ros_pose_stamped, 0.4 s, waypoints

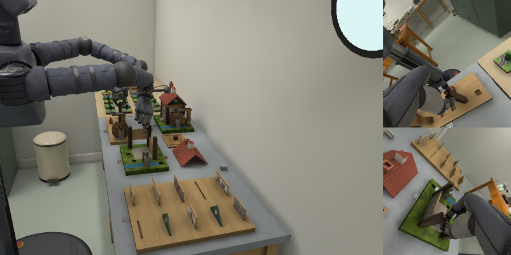R 518 -57 958, -18 -5 -98, -15 -99 8, 0, tips 15 38 125, 16 54 126, 6 44 69, -10 41 61, -21 40 55. L 475 274 964, 0 0 -100, 99 -10 0, 4, tips 16 -33 124, 16 -60 126, 6 -44 69, -10 -41 61, -22 -40 55. Base. Camera 184 -1264 1499, 39 84 -39, 92 -39 6
right_pose: {position: {x: 0.5180, y: -0.0574, z: 0.9580}, orientation: {x: 0.993, y: -0.077, z: -0.086, w: 0.032}}
right_gripper: {position: 0.0000}
right_thumb: {thumb_x: 0.0150, thumb_y: 0.0383, thumb_z: 0.1246}
right_index: {index_x: 0.0162, index_y: 0.0541, index_z: 0.1261}
right_middle: {middle_x: 0.0065, middle_y: 0.0437, middle_z: 0.0688}
right_ring: {ring_x: -0.0097, ring_y: 0.0409, ring_z: 0.0609}
right_little: {little_x: -0.0215, little_y: 0.0398, little_z: 0.0554}
left_pose: {position: {x: 0.4746, y: 0.2743, z: 0.9644}, orientation: {x: -0.743, y: -0.669, z: -0.003, w: 0.001}}
left_gripper: {position: 0.0041}
left_thumb: {thumb_x: 0.0155, thumb_y: -0.0332, thumb_z: 0.1244}
left_index: {index_x: 0.0160, index_y: -0.0603, index_z: 0.1257}
left_middle: {middle_x: 0.0062, middle_y: -0.0443, middle_z: 0.0690}
left_ring: {ring_x: -0.0098, ring_y: -0.0414, ring_z: 0.0608}
left_little: {little_x: -0.0217, little_y: -0.0401, little_z: 0.0554}
base: {forward: 0.0000, left: 0.0000, turn_left: 0.000}

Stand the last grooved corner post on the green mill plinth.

right_pose: {position: {x: 0.5174, y: -0.0568, z: 0.9236}, orientation: {x: 0.993, y: -0.078, z: -0.080, w: 0.028}}
right_thumb: {thumb_x: 0.0142, thumb_y: 0.0453, thumb_z: 0.1226}
right_index: {index_x: 0.0171, index_y: 0.0475, index_z: 0.1241}
right_middle: {middle_x: 0.0065, middle_y: 0.0437, middle_z: 0.0698}
right_ring: {ring_x: -0.0098, ring_y: 0.0401, ring_z: 0.0616}
right_little: {little_x: -0.0206, little_y: 0.0398, little_z: 0.0545}
left_pose: {position: {x: 0.4747, y: 0.2745, z: 0.9648}, orientation: {x: -0.740, y: -0.673, z: 0.000, w: -0.002}}
left_gripper: {position: 0.0000}
left_thumb: {thumb_x: 0.0161, thumb_y: -0.0377, thumb_z: 0.1234}
left_index: {index_x: 0.0166, index_y: -0.0561, index_z: 0.1246}
left_middle: {middle_x: 0.0061, middle_y: -0.0441, middle_z: 0.0697}
left_ring: {ring_x: -0.0098, ring_y: -0.0416, ring_z: 0.0605}
left_little: {little_x: -0.0215, little_y: -0.0401, little_z: 0.0554}
base: {forward: -0.0004, left: 0.0000, turn_left: 0.000}
